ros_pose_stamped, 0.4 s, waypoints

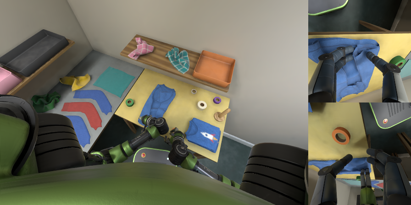R 273 -75 75, 30 27 -92, -87 48 -15, 33, tips 0 -26 146, 12 24 147, -12 25 147. L 354 105 38, 23 22 -95, 31 91 28, 29, tips 0 24 146, 12 -22 147, -12 -22 147. Base. Camera 94 7 876, 45 6 -89, 13 -99 0
right_pose: {position: {x: 0.2726, y: -0.0745, z: 0.0751}, orientation: {x: -0.509, y: 0.836, z: 0.035, w: 0.202}}
right_gripper: {position: 0.0332}
right_thumb: {thumb_x: 0.0000, thumb_y: -0.0258, thumb_z: 0.1457}
right_index: {index_x: 0.0115, index_y: 0.0245, index_z: 0.1469}
right_middle: {middle_x: -0.0115, middle_y: 0.0246, middle_z: 0.1468}
left_pose: {position: {x: 0.3544, y: 0.1047, z: 0.0379}, orientation: {x: 0.174, y: 0.972, z: 0.130, w: 0.093}}
left_gripper: {position: 0.0292}
left_thumb: {thumb_x: 0.0000, thumb_y: 0.0240, thumb_z: 0.1455}
left_index: {index_x: 0.0115, index_y: -0.0224, index_z: 0.1466}
left_middle: {middle_x: -0.0115, middle_y: -0.0222, middle_z: 0.1467}
base: {forward: 0.0000, left: 0.0000, turn_left: 0.000}

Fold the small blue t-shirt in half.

right_pose: {position: {x: 0.2726, y: -0.0746, z: 0.0751}, orientation: {x: -0.509, y: 0.836, z: 0.036, w: 0.202}}
right_gripper: {position: 0.0329}
right_thumb: {thumb_x: 0.0000, thumb_y: -0.0257, thumb_z: 0.1457}
right_index: {index_x: 0.0115, index_y: 0.0246, index_z: 0.1469}
right_middle: {middle_x: -0.0115, middle_y: 0.0242, middle_z: 0.1468}
left_pose: {position: {x: 0.3550, y: 0.1074, z: 0.0760}, orientation: {x: 0.139, y: 0.980, z: 0.058, w: 0.129}}
left_gripper: {position: 0.0451}
left_thumb: {thumb_x: 0.0000, thumb_y: 0.0318, thumb_z: 0.1456}
left_index: {index_x: 0.0115, index_y: -0.0311, index_z: 0.1466}
left_middle: {middle_x: -0.0115, middle_y: -0.0312, middle_z: 0.1466}
base: {forward: -0.0001, left: -0.0002, turn_left: 0.000}
